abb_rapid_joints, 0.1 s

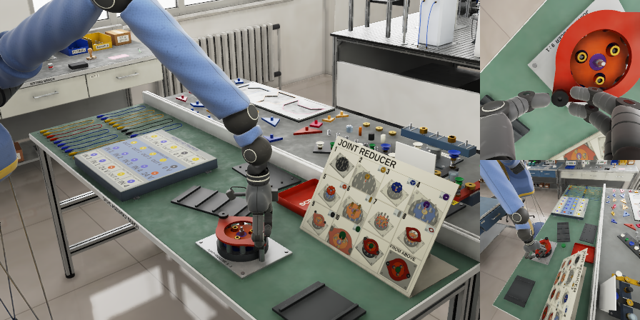R joints 20 124 -91 95 -21 27 68, 77 -1013 74, -1 -1 -100, 98 20 -1, 30, tips 0 -27 158, 15 25 160, -15 25 160. Torso joints 693. Base. Camera -1157 -1422 905, 85 32 -41, 32 -94 -6
MoveAbsJ [19.5,123.8,-90.9,94.7,-21.4,26.5,67.6], vmax, fine, tool0;
g_MoveTo 29.8;
Set_thumb [0.0,-26.9,158.4];
Set_index [15.2,25.5,160.2];
Set_middle [-15.2,25.3,160.2];
Set_torso [692.8];
Set_base [0.0,0.0,0.0];

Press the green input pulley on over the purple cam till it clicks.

MoveAbsJ [19.5,124.2,-90.8,94.8,-21.5,26.7,67.6], vmax, fine, tool0;
g_MoveTo 29.3;
Set_thumb [0.0,-27.2,158.6];
Set_index [15.2,24.8,160.2];
Set_middle [-15.2,25.9,160.0];
